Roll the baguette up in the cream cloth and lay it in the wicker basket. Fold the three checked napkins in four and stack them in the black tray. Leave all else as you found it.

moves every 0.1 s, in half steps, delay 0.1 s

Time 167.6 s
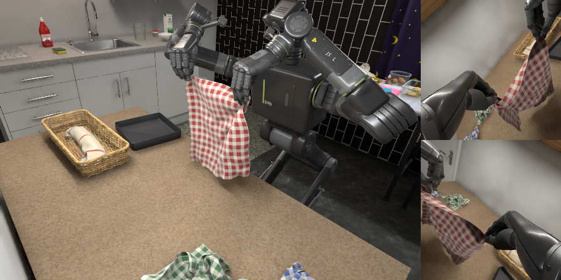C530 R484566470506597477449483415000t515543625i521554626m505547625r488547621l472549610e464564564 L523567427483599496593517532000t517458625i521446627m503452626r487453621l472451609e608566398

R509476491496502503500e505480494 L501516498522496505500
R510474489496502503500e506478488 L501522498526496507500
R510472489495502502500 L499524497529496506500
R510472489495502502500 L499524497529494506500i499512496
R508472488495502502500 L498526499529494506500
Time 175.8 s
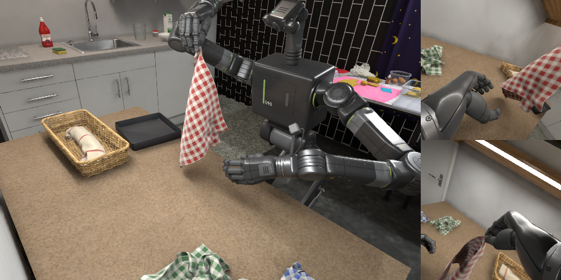C530 R492540455494591460446463424000t515543625i521554626m505546625r488547621l472549610e470548549 L523616422449537577583500555050t514486624i521420625m504421625r488421621l472418609e646610404

R499500502500514500500 L497492501504494502500t500498500m500502500l500501500
R497500501497516501500 L497492501504492502500t500497500i500501500l500501500
R496502500500520500500e512480495 L497492501504492502500t500501500
R496502500500520500500 L497492501504490502500
R497500501500522500500 L496490500505490503500
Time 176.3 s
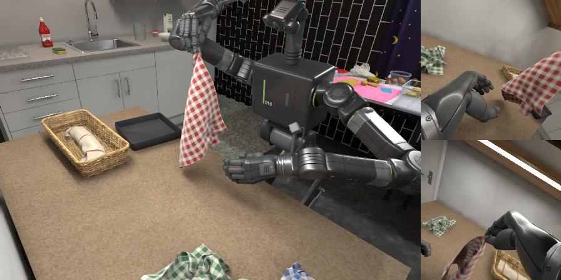C530 R491541454490591460438463431000t515543625i521554626m505546625r488547621l472549610e472546548 L523615422444535575580500560044t515482624i521423625m504423625r488422622l472420609e647609404

R497502501500522500500 L497490501505490503500
R496500500500522500500 L495490502505490503500
R496500500500522500500 L495490502505490503500
R496500498499522502500 L495492502505490503500
R496502500499522502500 L497490501505490503500
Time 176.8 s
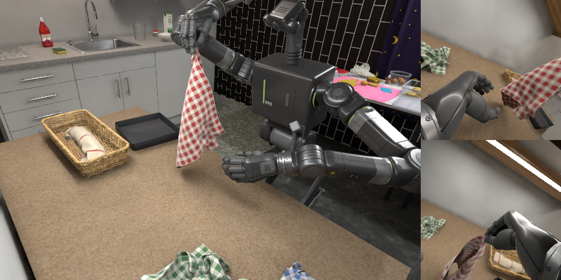C530 R489542454483591463426463443000t516543625i521554626m505546625r488547621l472549610e475542544 L521613421437530572575499566045t515483624i521423625m504423625r488422622l472420609e648607404

R496500500500522500500 L497490501505490503500
R496500500500522500500 L497490501505488503500
R496500500500520500500 L496492503506490501500
R496502500500520500500e521476490 L496492503505490503500
R496502500500522500500e526466498 L495492502505490503500e496510503
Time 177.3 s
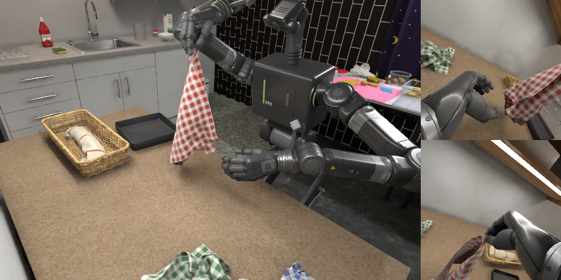C530 R488542453476591467417463458000t516543625i521554626m505545625r488547621l472549610e478539540 L520611421430525567569497572045t515483624i521423625m504423625r488422622l472420609e648607404

R498500499500522500500e530462498 L495490502504490502500
R497500501500522500500e531464496 L496490503504490502500
R496500500500522500500e530468498 L496492503505490503500
R494502499500522500500e532468494 L495492502505490503500
R496500500500522500500 L495490502505490503500
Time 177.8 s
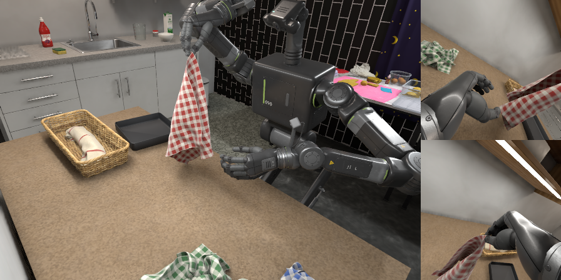C530 R487543452471591472411463474000t516543625i521554626m505545625r488547621l472549610e485530539 L519609420424521562563495578045t515483624i521423625m504423625r488422622l472420609e647611405

R496500500500520500500e530478486 L495488502505490503500
R496502500500520500500e533476488 L495492502505490503500
R496500500500518500500 L495492502505490503500
R497498501499516502500 L496492503504492502500
R497500501497512501500e515492488 L498492504502494501500
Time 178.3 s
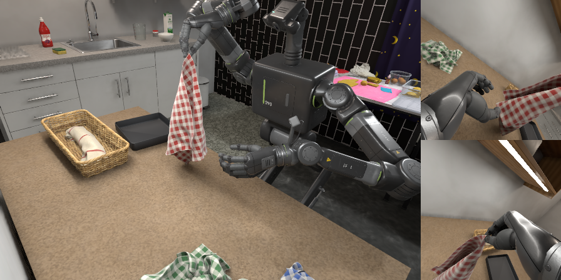C530 R485544451466591478408463489000t516543625i521554626m505545624r488547621l472549610e493524536 L517607420419517556556492583045t515483624i521423625m504423625r488422622l472420609e645618407

R499500502500510500500 L499494502502496501500
hold
R500498504500502500500
hold
hold
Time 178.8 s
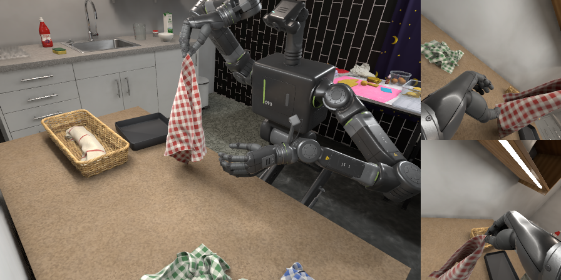C530 R485544451464591480407463496000t516543625i521554626m505545624r488547621l472549610e495523534 L517607419417515554553491584045t515483624i521423625m504423625r488422622l472420609e645620408

hold
hold
hold
hold
hold
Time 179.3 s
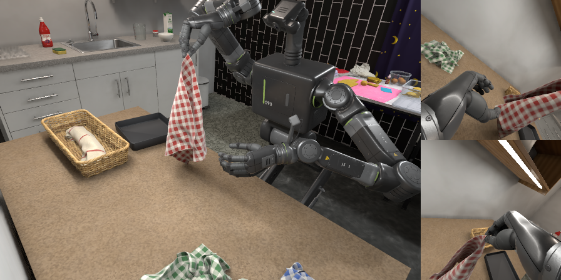C530 R485544451464591480407463496000t516543625i521554626m505545624r488547621l472549610e495523534 L517607420417515554553491584045t515483624i521423625m504423625r488422622l472420609e644620408

hold
hold
hold
hold
hold
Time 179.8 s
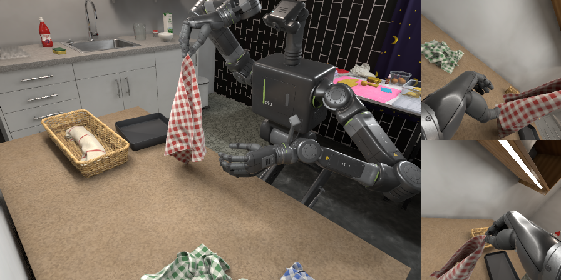C530 R485544451464591480407463496000t516543625i521554626m505545624r488547621l472549610e495523534 L517607420417515554553491584045t515483624i521423625m504423625r488422622l472420609e645620408

hold
hold
hold
L491498500500504500500m500501500r500501500
L480498494500508500500t500496500i500504500m500505500r500505500l500504500
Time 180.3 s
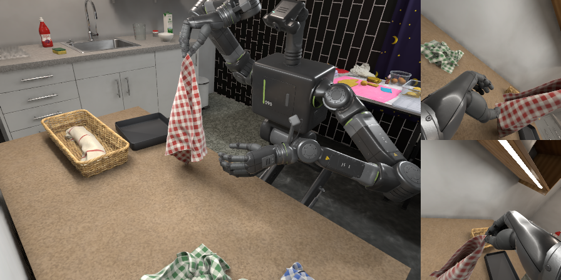C530 R485544451464591480407463496000t516543625i521554626m505545624r488547621l472549610e495523534 L517607420417515554553491584045t515483624i521423625m504423625r488422622l472420609e645620408

L470498489498512499500m500505500
L462498487498516499500t500496500i500505500m500505500r500505500l500504500
L457496487498518499500t500497500i500504500m500503500r500504500l500504500
L455496488498520499500t500497500i500503500m500502500l500504500
L457498491498520499500t500497500i500502500e456460475
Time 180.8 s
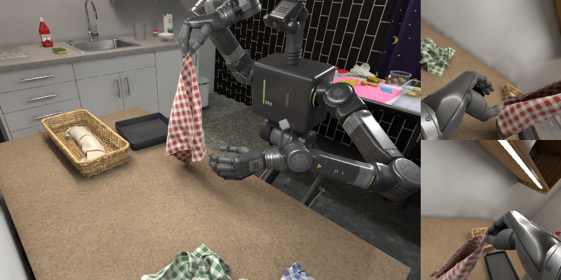C530 R485544451464591480407463496000t516543625i521554626m505545624r488547621l472549610e495523534 L508607417425516564564491577034t515479624i521429625m504430625r488429622l472427609e638615404

L458498494498520499500t500497500m500502500
L463498501498520499500t500500501m500501500
L467498508498520499500t500498500i500501500
L471498517498518499500t500499500i500500501m500499500
L476498521498512499500
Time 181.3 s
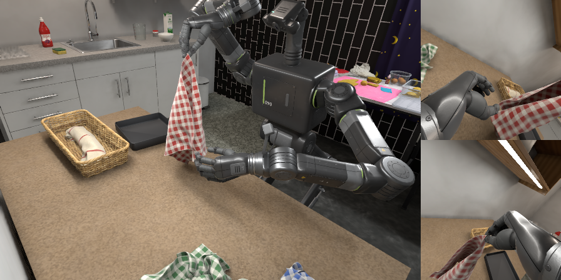C530 R485544451464591480407463496000t516543625i521554626m505545624r488547621l472549610e495523534 L499607416437517576576492565030t515476624i521431625m504431625r488430622l472428609e626611400

L478500525500506500500
L478500529i500500499
L476504530
L474504534
L477506531
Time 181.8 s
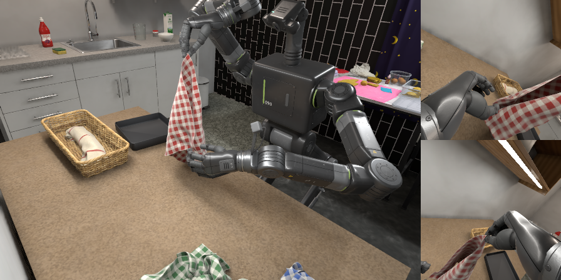C530 R485544451464591480407463496000t516543625i521554626m505545624r488547621l472549610e495523534 L493608423440517579579492561030t515475624i521431625m504431625r488430622l472428609e619614400

L480504530
L485502521
L489500517e487494498
L495500509
hold
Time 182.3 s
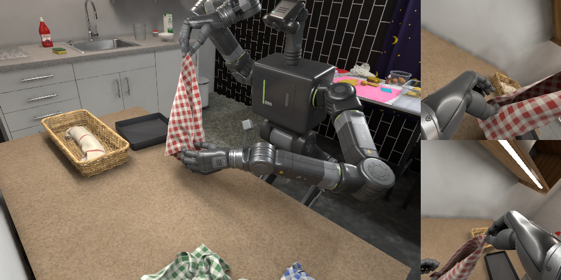C530 R485544451464591480407463496000t516543625i521554626m505545624r488547621l472549610e495523534 L489609428440517579578492561030t515475624i521431625m504431625r488430622l472428609e614614400

L501498503
hold
hold
hold
hold
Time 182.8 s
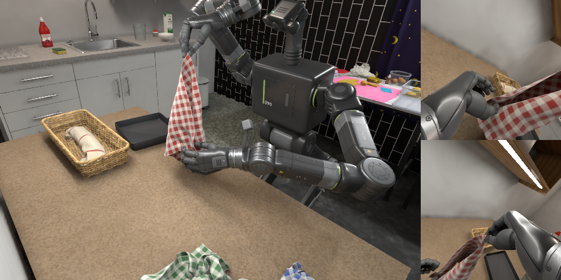C530 R485544451464591480407463496000t516543625i521554626m505545624r488547621l472549610e495523534 L489609428440517578578492561030t515475624i521431625m504431625r488430622l472428609e614613400

hold
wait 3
Lt500497500i500502500m500504500r500503500l500503500
L503498504t500496500i500504500m500505500r500505500l500505500
Lt500496500m500505500r500505500l500505500
L502498505t500496500i500504500m500505500r500505500l500506500
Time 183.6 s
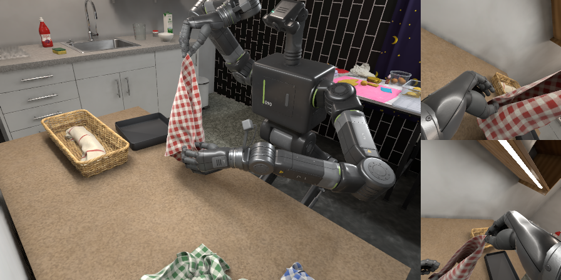C530 R485544451464591480407463496000t516543625i521554626m505545624r488547621l472549610e495523534 L489609428440517578578492561023t515472624i521433625m504435625r488434622l472432609e614613400

L502498505t499496500i500504500m500505500r500505500l500506500
Lt499496500i500504500m500505500r500505500l501506500
L503498504t500496500i500504500m500505500r500505500l501506500
Lt500496500i500504500m500505500r500505500l500506500
Lt500496500i500504500m500506500r500505500l500506500
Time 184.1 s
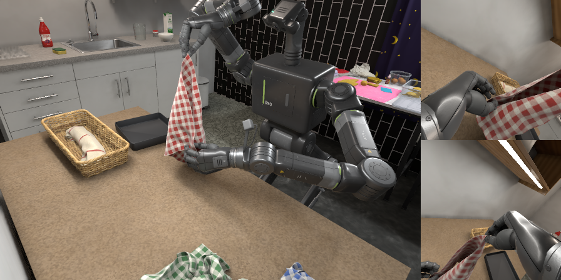C530 R485544451464591480407463496000t516543625i521554626m505545624r488547621l472549610e495523534 L490609428440517578578492561011t515466624i521439625m504442626r488442622l473441610e615613400

Lt500496500i500504500m500506500r500505500l500505500
Lt500496500i500504500m500505500r500505500
Lt500496500i500504500
Lt500495500i500505500m500502499r500503500l500501500
Lt500495500i500505500m500504499r500505500l500504500
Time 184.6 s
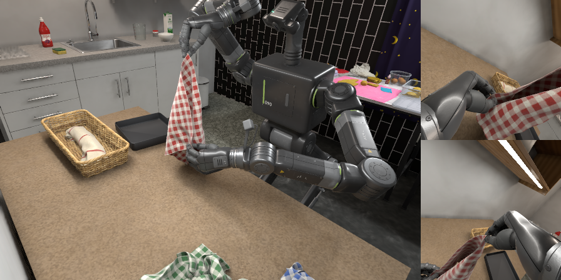C530 R485544451464591480407463496000t516543625i521554626m505545624r488547621l472549610e495523534 L490610428440517578578492561000t515461624i521446625m504450626r488449622l472447610e615613400

Lt500494500i500505500
Lt500493500i500506499
Li500504499m501503499
Lt501488496i499509497m501506498
Lt501481494i498511496m501507497
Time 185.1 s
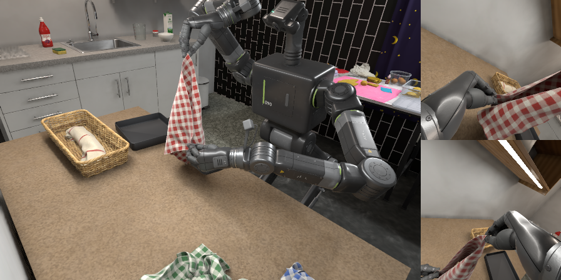C530 R485544451464591480407463496000t516543625i521554626m505545624r488547621l472549610e495523534 L490609428440517578578492561000t515459626i522448626m504450627r488453622l472451610e615613400

Lt501479492i498512495
hold
hold
Lm500507496
hold
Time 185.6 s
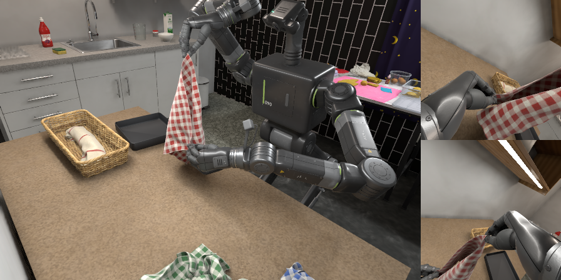C530 R485544451464591480407463496000t516543625i521554626m505545624r488547621l472549610e495523534 L490609428440517578578492561000t515458626i521448626m504450627r488453622l472451610e615613400

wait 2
Lt502481493
R500496504 L504494502498500499500
R498496508500496500500 L507490499495500497500
R494496512500494500500 L511486497490500497500
R492494516500492500500e490498524 L513482496487498495500
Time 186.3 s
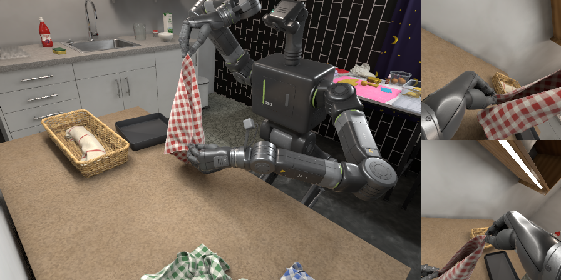C530 R485544451465591479407463495000t516543625i521554626m505545624r488547621l472549610e495523535 L490609428440518578578492562000t515458626i520448626m503451626r488453622l472451610e615612400

R488494519500490500500 L517476493482496495500
R489494521499488502500 L521470490479496494500
R488496523499488502500 L523472490479496494500
R486496522499488502500 L521470490479498494500
R486498522500486500500 L521468490477498493500
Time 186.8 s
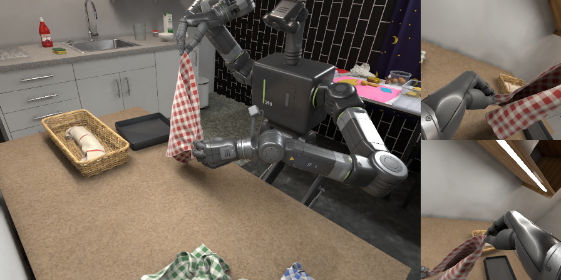C530 R482543455466591476408462487000t516543625i521554626m505545624r488547621l472549610e491524542 L495604425440532573576498564000t515458626i520448626m503451626r488453622l472451610e619606398

R487500520500486500500 L521466490477496493500
R487500520500488500500 L522468493479496494500
R488500519499488502500 L522468493479496494500
R490502520499488502500 L522466493480498492500
R490504520500486500500 L519466494477496493500
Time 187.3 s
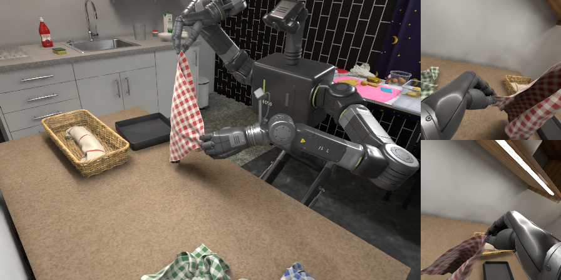C530 R479544459468591473410462477000t516543625i521554626m505545625r488547621l472549610e486527550 L500598422440548564575505566000t515458626i520448626m503451626r488453622l472451610e622599397

R488506519500486500500 L519466494477496493500
R489506517500486500500 L518466496477496493500
R490506515499488502500 L518466496479498494500
R492506516499488502500 L520466497479498494500
R492508516501488503500 L520466497479496494500
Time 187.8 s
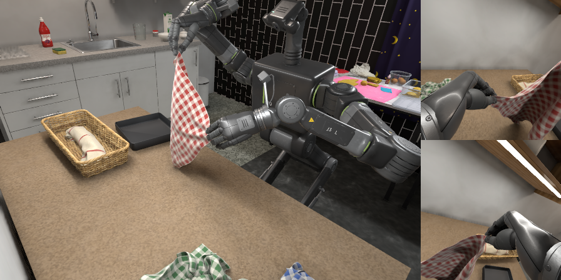C530 R476545463471591469414461467000t516543625i521554626m505545625r488547621l472549610e481531557 L504590420442563551573513567000t515458626i520448626m503451626r488453622l472451610e623592396

R493510514502486501500e489516530 L519466498477496493500e500466500
R491512513500486500500 L516466499477496493500
R491514513500486500500 L516466499478496491500
R494514512499488502500 L516468499480496492500
R495514511499488502500 L515468501479498494500
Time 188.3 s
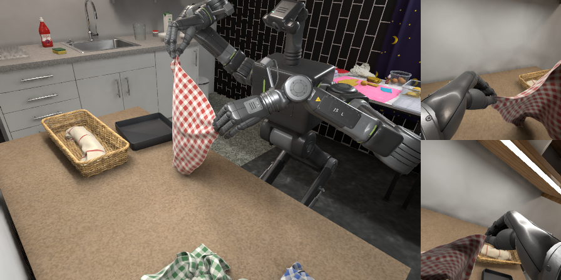C530 R474549466474590466419460458000t515543625i521554626m505545625r488547621l472549610e478535564 L509583418444575536572521566000t515458625i520448626m503451626r488453622l472451610e623585395

R495514511499488502500 L515468501479498494500
R495516509500486500500 L514466503479496494500
R495518509500486500500 L514468503477496493500
R495518509500486500500 L513468505477496493500
R496518507499486502500 L512468504479496494500
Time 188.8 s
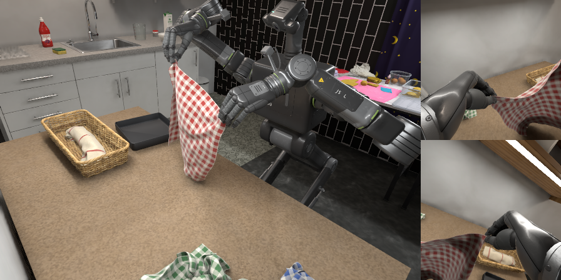C530 R473553467477590464424460449000t515543625i521554626m505545625r488547621l472549610e475541569 L513576417448583520571529564000t515458625i520448626m503451626r488453622l472451610e621578395

R496520507499488502500 L511466505479496494500
R499520506500488500500 L511468505479498494500
R500518504500488500500 L512468506477498493500
R500520504502486501500 L512470506479496494500
R501520503501488503500 L510470507479496494500
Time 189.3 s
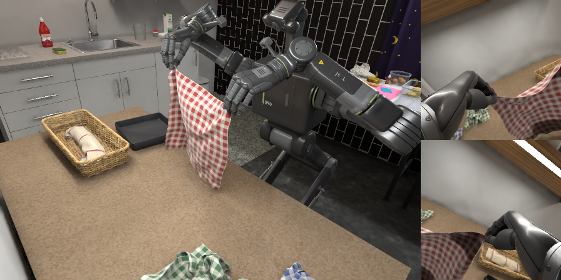C530 R472558468480590461430459441000t515543625i521554626m505546625r488547621l472549610e472546574 L515569417453588503572536560000t515458625i520448626m503451626r488453622l472451610e618572396

R501516503499490502500 L508476506483496494500
R499512502500492500500 L506478505485498494500e493472505
R502510501500492500500 L506484505488498496500
R502506501500494500500e501502507 L504488505492498498500
L503492504496500498500
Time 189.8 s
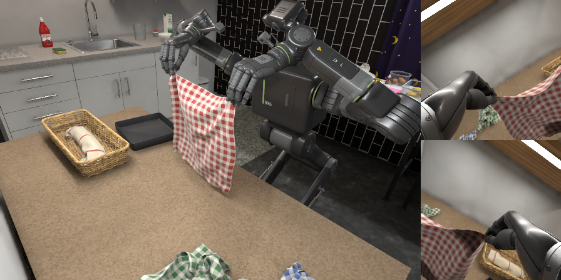C530 R471562469483590460436459435000t515544625i521554626m505546625r488547621l472549610e471550577 L517564418457590489572541556000t515458625i520448626m503451626r488453622l472451610e615565398

R502500501 L504494502498500499500
hold
hold
hold
hold
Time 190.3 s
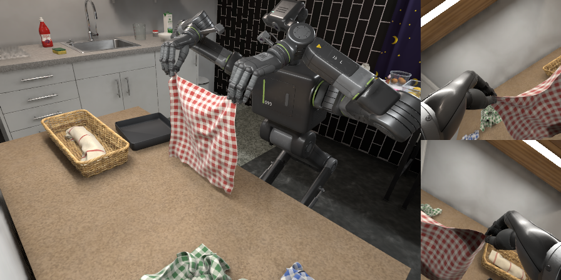C530 R472563468483590460437459434000t515544625i521554626m505546625r488547621l472549610e471550577 L517563418458590487572542556000t515458625i520448626m503451626r488453622l472451610e615564398

hold
hold
hold
hold
hold
